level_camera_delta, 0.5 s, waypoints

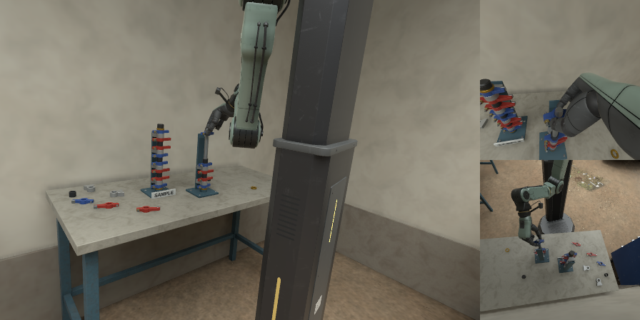R -141 153 1287, -46 88 -12, -27 -1 96, 13, tips 20 33 149, 20 77 150, 9 54 76, -13 52 67. Base. Camera 1205, 2 21 98, 100 -9 0

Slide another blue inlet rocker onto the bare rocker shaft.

R500594500500500500487t501519495i503481494m500500500r500500500 B500500500
